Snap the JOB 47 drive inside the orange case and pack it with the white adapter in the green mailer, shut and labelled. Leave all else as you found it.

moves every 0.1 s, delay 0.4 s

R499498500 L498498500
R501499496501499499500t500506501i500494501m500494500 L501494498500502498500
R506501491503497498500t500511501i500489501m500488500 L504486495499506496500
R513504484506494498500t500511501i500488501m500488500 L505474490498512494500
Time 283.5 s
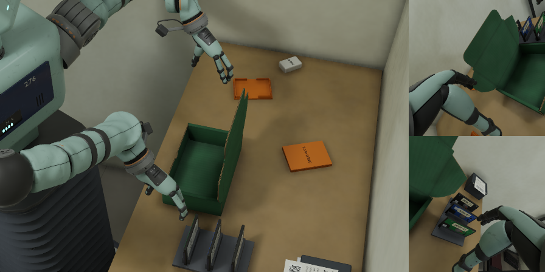C549 R474765434500600500581500442080t513490603i518589604m503590605e413690394 L499748521500600500419500559081t513510603i518411604m503410605e452727599

R520507477508490496500t500512500i500489500m500488500 L504463485496518490500
R525509471510488495500t500511500i500489500m500488500 L498456480494523489500
R528509468511487494500t500512500i500489500m500488500 L490454477494526489500
R527509468511488494500t500513500i500489500m500488500 L486456476493526490500
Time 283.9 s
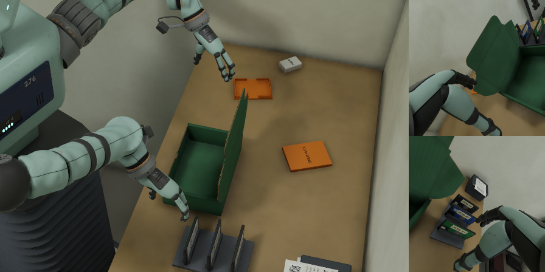C549 R478766430501600505584501446068t513499605i518579606m503580605e411693389 L501742519505600498425505566081t513510603i518411604m503410605e454726598

R525508470510489494500t500505500i500498500m500499500 L486460475492525492500
R520506476508491495500t501517497i500490498m500495499 L489469478493521494500
R514503484505494496500t500501500i500496500m500497500 L494479484495515496500
R507501491503496497500t500503499i500496499m500497499 L497488491497509498500
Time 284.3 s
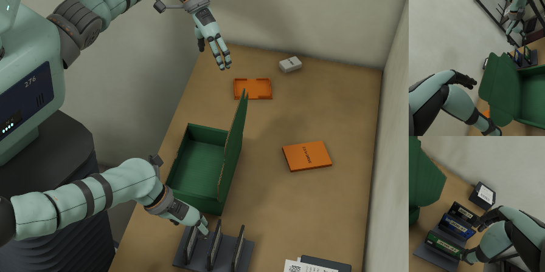C549 R490771418506598521593502463041t513512605i518566606m503566605e405705379 L499723509518597484457522588081t513510603i518411604m503410605e460724595

R502499497t501514496i500489497m500493498 L498495497
Rt500499500i500501500m500499500 L497498499
hold
Rt499491502
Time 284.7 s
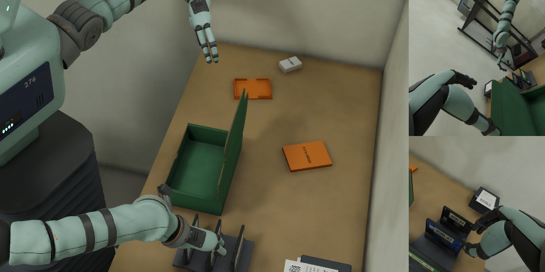C549 R498773410508595530596500473029t513519604i518560605m503562605e404713377 L496713501519594473481531593081t513510603i518411604m503410605e465720591

hold
hold
R497498500 L497497500
hold
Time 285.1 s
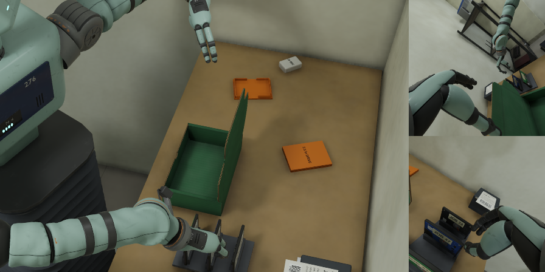C549 R498773410509595531596500473027t513520604i518560605m503561605e404713377 L496713501519594472481531593081t513510603i518411604m503410605e465720591

hold
R498498500
hold
R499500500
R499505502
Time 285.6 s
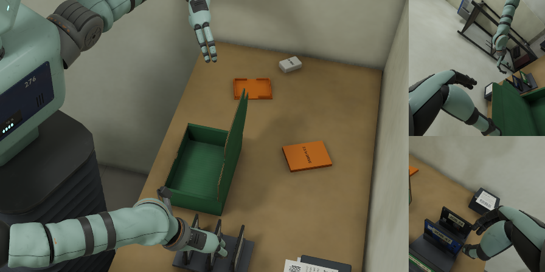C549 R497773410509595531596500473030t512518604i518561605m503561605e404713376 L496713501519594472481531593081t513510603i518411604m503410605e465720591

R499511505
R500517507
R501521508
R501519507
R500514506
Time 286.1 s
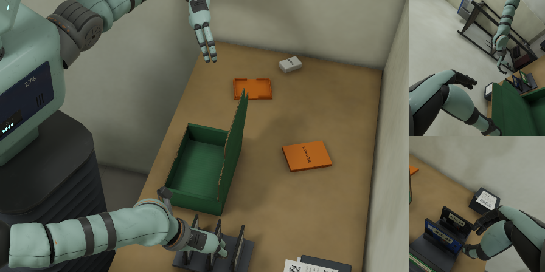C549 R498775411509595531596500473030t512518604i518561605m503561605e404714377 L496713501519594472481531593081t513510603i518411604m503410605e465720591

R499511504 L498498499
R499508503
hold
hold
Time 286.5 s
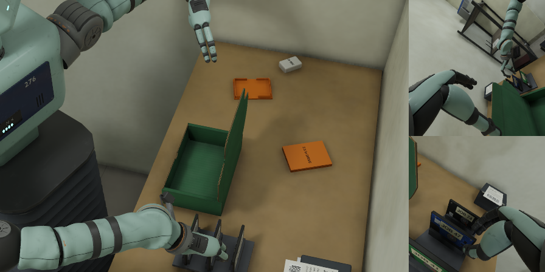C549 R499784414509595531596500473030t512518604i518561605m503561605e407720379 L496713501519594472481531593081t513510603i518411604m503410605e465720591

Rt500501500
R499499500t500505500i500496500m500496500
hold
Ri500496500m500495500
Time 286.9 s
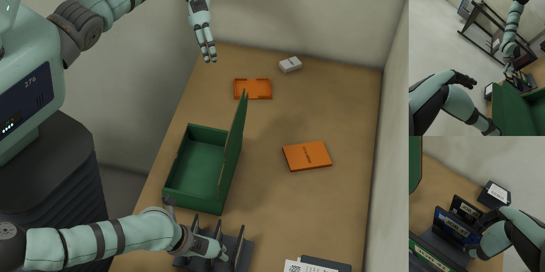C549 R499787415509595531596500473030t512518604i518561605m503561605e407721380 L496713501519594472481531593081t513510603i518411604m503410605e465720591

Rt500504500i500496500m500495500
Ri500496500m500496500
Rt500503500i500496500m500495500
Rt500503500i500496500m500495500
Rt500503500i500496500m500495500
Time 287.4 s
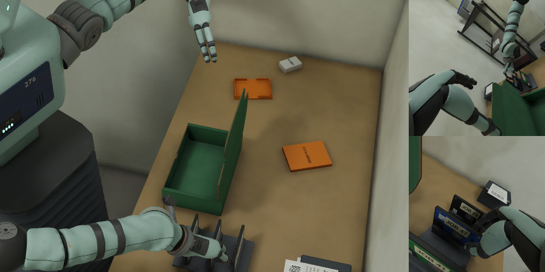C549 R499787415509595531596500473021t513523604i518557605m503556605e407722380 L496713501519594472481531593081t513510603i518411604m503410605e465720591

Rt500504500i500496500m500495500
Rt500504500i500495500m500495500
R498498500t500504500i500495500m500495500
Rt500504500i500495500m500499500
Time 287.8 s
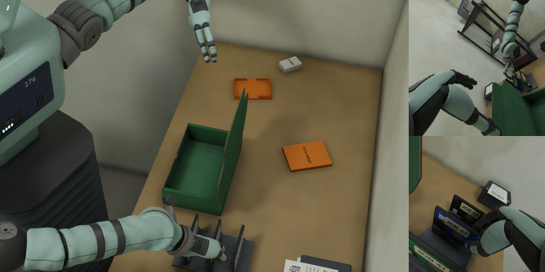C549 R499787415509595531596500473014t513526604i518553605m503551605e407722380 L496713501519594472481531593081t513510603i518411604m503410605e465720591

Rt500499500i500495500m500500499
Rt501508497i500495498m500496498
Rt502522490i499486493m501491495
Rt505534481i498479487m501487493
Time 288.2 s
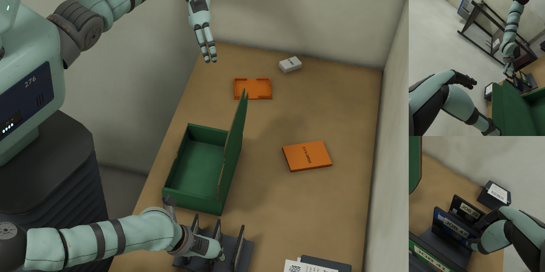C549 R499787415509595531596500473005t513529604i518547605m503547606e407722380 L496713501519594472481531593081t513510603i518411604m503410605e465720591

Rt505535480i497478487m501487493
hold
hold
hold
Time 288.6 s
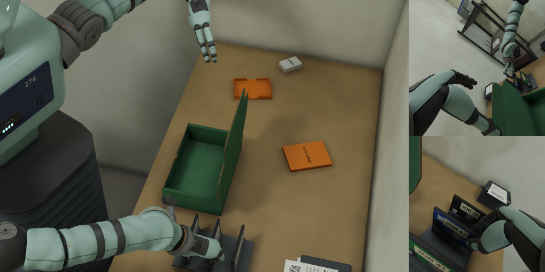C549 R499787415509595531596500473002t513531604i519545605m504546605e407722380 L496713501519594472481531593081t513510603i518411604m503410605e465720591

R498497500
R498490500
R498481500
R498473500
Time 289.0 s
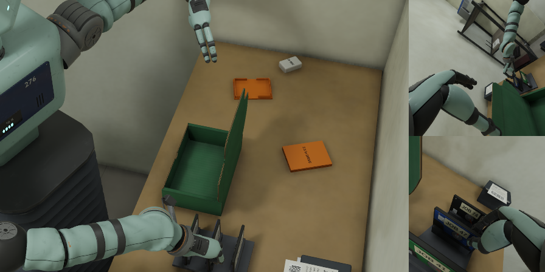C549 R499787415509595531596500473001t512532604i518544605m501545605e407722380 L496713501519594472481531593081t513510603i518411604m503410605e465720591

R497468500
R495459500501500500500
R490454500504500499500
R477457500508499498500
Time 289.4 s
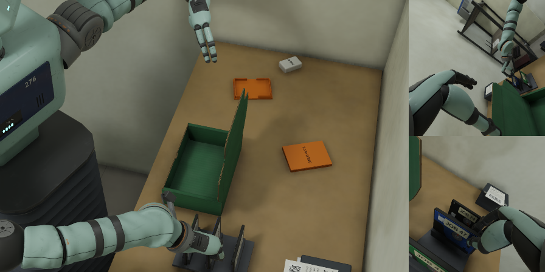C549 R499782415509595531596500473000t512532604i518544605m501545604e407719380 L496713501519594472481531593081t513510603i518411604m503410605e465720591

R465462501513497497500
R460466504518497498500
R462469510521498501500
R473475520524500506500
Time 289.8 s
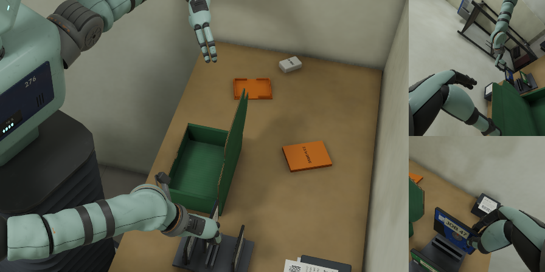C549 R494763415510593536596500473000t513531604i518545605m501544604e400707374 L496713501519594472481531593081t513510603i518411604m503410605e465720591

R486482530526501511500
R499489538524503515500
R509494544521506518500
R514494547517508520500
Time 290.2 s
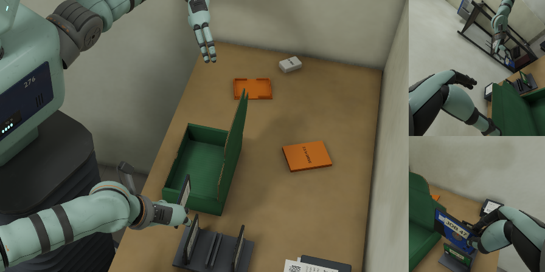C549 R480750419510581558597506476000t513531604i518544605m501544604e388706366 L495712501519594472481531593081t513510603i518411604m503410605e465720591

R515493547515509521500
R514491547513510521500
R512488547511511520500t504534479i498478487
R510484546510513520500
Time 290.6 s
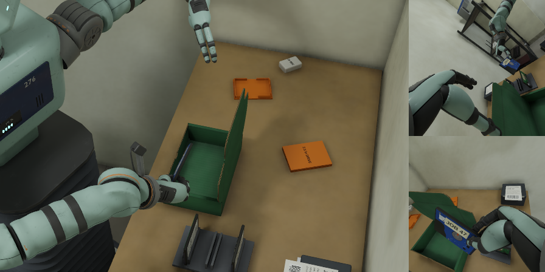C549 R481746438498557582590537476000t513531604i518545605m501544604e394710369 L496713501519594472481531593081t513510603i518411604m503410605e465720591

R509482546509513519500
R507479546508513519500
R504477545507514518500
R501476541506514517500
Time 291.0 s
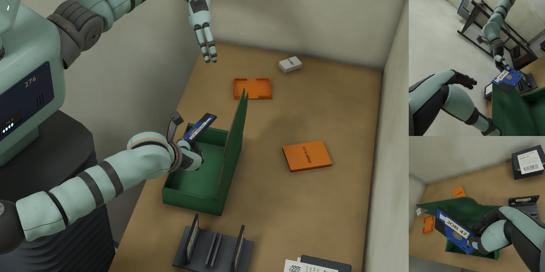C549 R488740462497538593565571473000t513532604i517545605m501544604e412707386 L496713501519594472481531593081t513510603i518411604m503410605e465720591

R500476536505513515500
R499480527504510510500 L497498500500500498500t500494502i500504501m500502500
R498487517503506506500 L497497500500501497500t500498501i500502501
R498493508502503503500 Lt500491503i500506502m500504501
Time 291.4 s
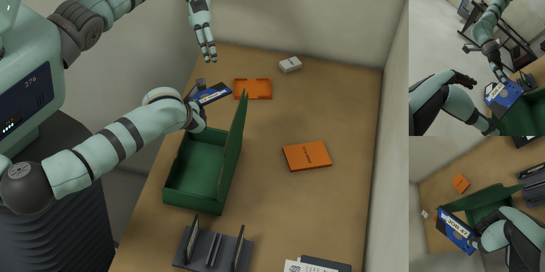C549 R492731482507528596536589471000t513532604i517545605m501544604e420700401 L496713501519594472481531593081t513510603i518411604m503410605e465720591

L499498499500500499500t500501500i500499500m500501500
L499499499
hold
Rt503533480i499476486m503488494 L498500500m500499500
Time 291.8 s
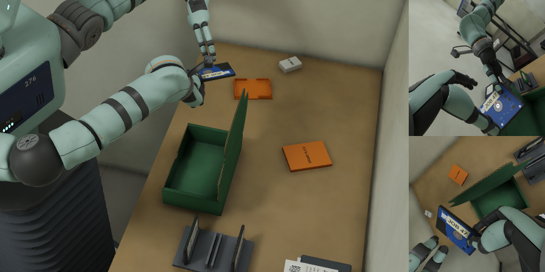C549 R492725491514525596522594472000t513532604i517546605m501544604e422696408 L496712501521594472483532593081t513507604i518414605m503413605e465720591

L500506498500500503500
L502514496499500507500t500501500
Rm499490495 L504519495498500508500
R499498499 L504521495498500508500e501515499
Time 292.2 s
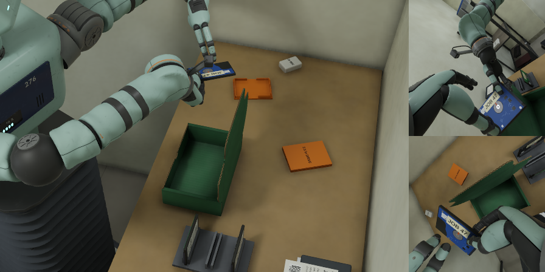C549 R492725491514525596522594472000t513532604i517545605m502544605e422696408 L496713501522594472483532593081t513508604i518413605m503413605e465720591

L502517495499500505500
Rm500488494 L500511496
L498505498500500500500
Rm502487493
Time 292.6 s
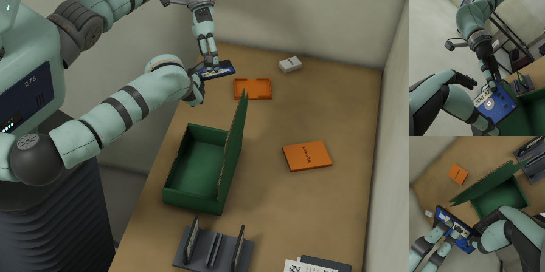C549 R492725491514525596522594472000t512532604i517545605m504545605e422696408 L498721499511595470479532593081t513509604i518413605m503412605e465724591

hold
hold
Rm500489494 L500498499501501497500
L500497499502501494500t500497501i500502501m500502500
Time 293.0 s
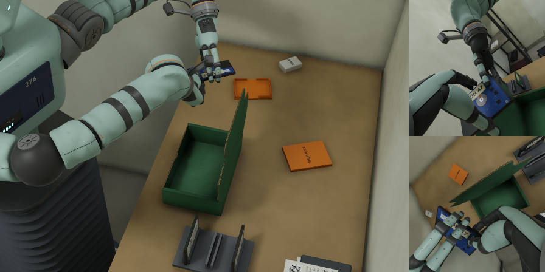C549 R492725491514525596522594472000t512532604i517545605m501545605e422696408 L498725498509595470479532592081t513509604i518413605m503412605e465726591

Lt500492501i500508501m500508500
Lt500488501i500511501m500511500
L499498500t500489500i500510500m500511500
Lt500499500i500498500m500499500
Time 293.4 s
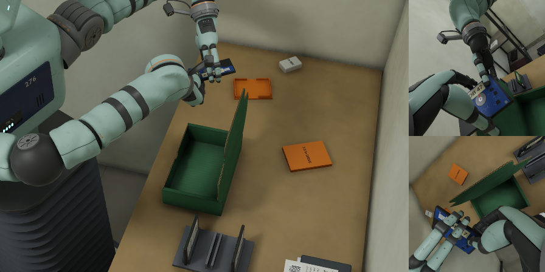C549 R492725491514525596522594472000t512532604i517545605m505546606e422696408 L499725498513595471481531593081t513509604i518413605m503412605e465726591

Lt500485502i500507502m500502500
L498498500500500499500t501468500i499518502m500507500
Lt502461496i499525500m500512499
Lt502463496i499525500m500513499
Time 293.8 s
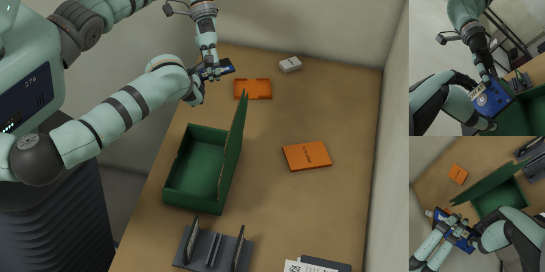C549 R492725491514525596522594472000t512532604i517545605m505546606e422696408 L499724498514595471481531593067t513501605i518421606m504421605e466725590

Lt503463495i499526499m500514499
hold
Lt503463494
hold
Rt503525487i499482490m499491495
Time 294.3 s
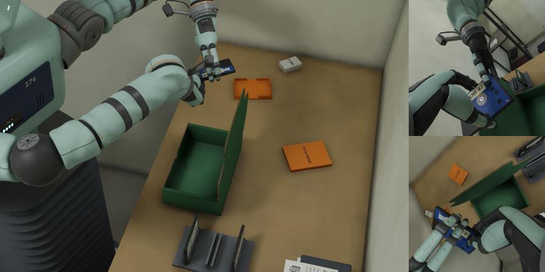C549 R492725491514525596522594472000t512532603i517545605m505546606e422696408 L499724498515595471481531593064t512498606i518421607m503421605e465726591

Rt501509497i500493498m500497499
Rt500499500i500501500m500501500
Rt500499500i500501500
Rt500499500i499502500m501502500
Rt500498500i500502500m501502500
Rt500495500i500505500m501507500
Rt500489500i500510499m500511499
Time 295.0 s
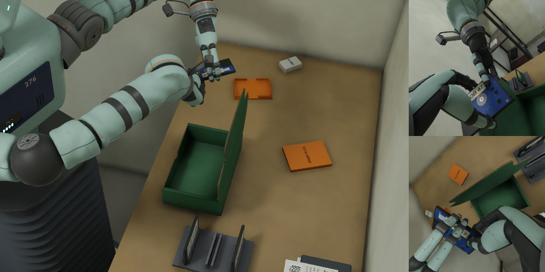C549 R492725491514525596522594472004t512530604i518547605m504547606e422696408 L499724498515595471481531593064t512498606i517422607m503421605e465726591

Rt500491500i500509500m499509499
Rt500494500
Rm498502500
hold
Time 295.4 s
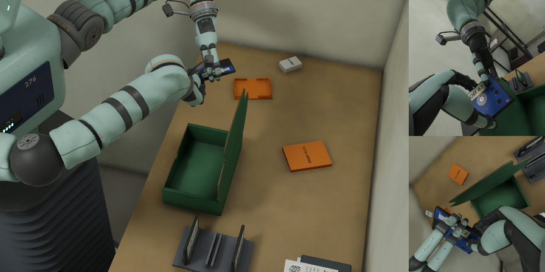C549 R492725491514525596522594473014t512526604i517552605m505553606e422696408 L499724498515595471481531593064t512498606i517422607m503421605e465726591

R498498499t500498500i500503500m499502500
R497497494
R496496488
R495494480
R495492475
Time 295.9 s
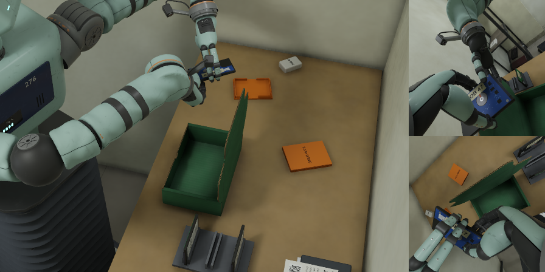C549 R492725491514525596522594473026t512520604i517559605m503559605e422696408 L499724498515595471481531593064t512498606i517422607m503421605e465726591

R494492477
R495493481
R497496490
hold
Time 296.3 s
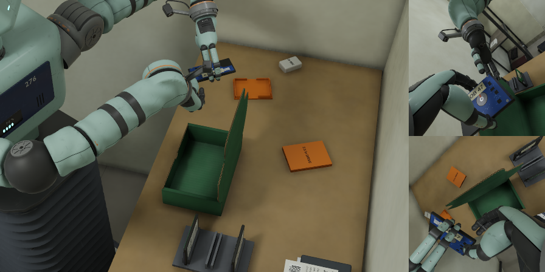C549 R491723484515525596522594473029t512518604i517561605m503560605e421696404 L499724498515595471481531593064t512498606i517422607m503421605e465726591

hold
R498498500
hold
hold
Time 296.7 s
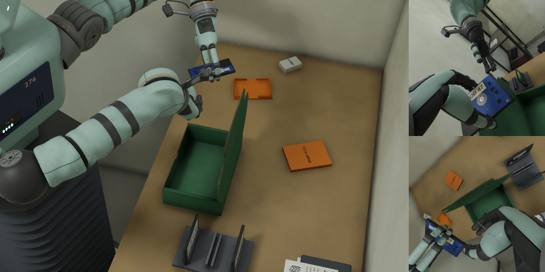C549 R490722477514525596522594473029t512518604i517561605m503560605e418695399 L499724498515595471481531593064t512498606i517422607m503421605e465726591

hold
R497498499
hold
hold
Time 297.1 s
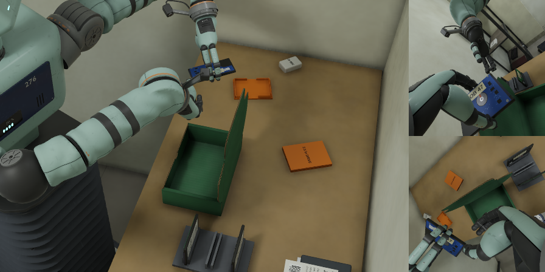C549 R490721478514525596522594473029t512518604i517561605m503560605e418695399 L499724498515595471481531593064t512498606i517422607m503421605e465726591

hold
L501504506500501500500t502468497i500520500m500511500
L505510513501501500500t502472498i500518500m500510500
L509517522503502500500t502474499i500516500m500509500
L512524529504502499500t502476499i499515500m500508499
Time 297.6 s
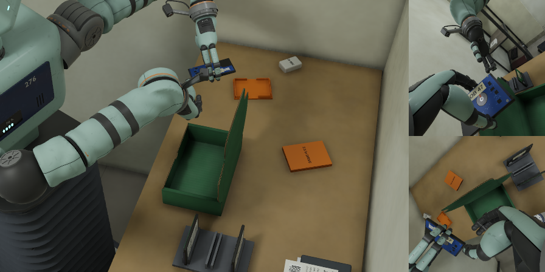C549 R490721477514525596522594473029t512518604i517561605m503560605e418695398 L499724498515595471481531593064t512498606i517422607m503421605e465726591

L514528533504502499500t501478499i499514500
L514530534505503500500t501478500i500513501m500507500
L514532534505503501500t501479500
L514533534506502501500t501480500i500512501m500506500
